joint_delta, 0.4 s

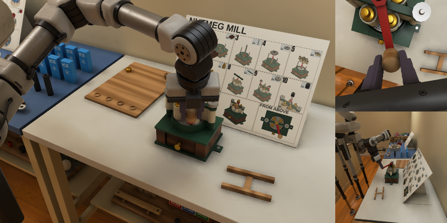R joints 5 114 83 109 78 100 46, 499 -384 166, 28 8 -96, 33 -94 2, 27. Torso joints 605. Base. Camera -114 -543 645, 75 27 -60, 33 -95 -1

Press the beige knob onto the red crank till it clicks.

R481483477484469493518473 B500500500
